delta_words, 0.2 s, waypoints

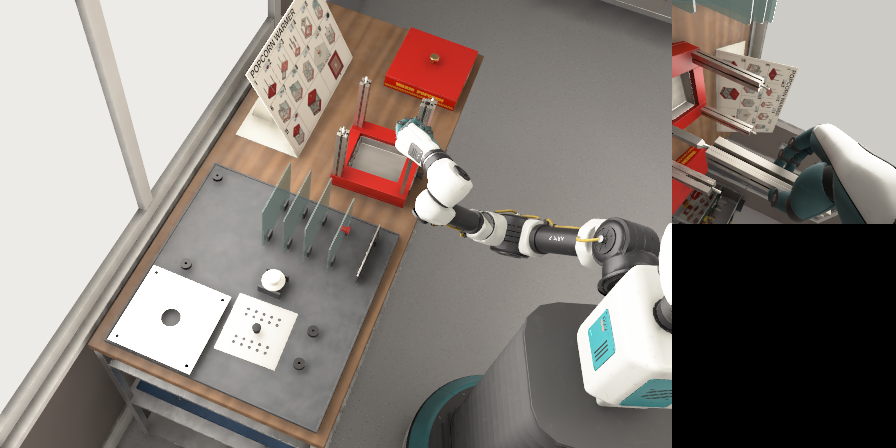R 292 1257 1021, 31 31 90, -95 0 32, 20, tips 15 28 124, 23 63 126, 6 63 125, -10 43 56, -22 42 51. Base. Camera 1583, 7 86 51, 100 -8 0

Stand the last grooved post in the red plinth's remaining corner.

R down 5 away 1 close 15t502526491i498486495m500489495r500499501l500500500 B500500500
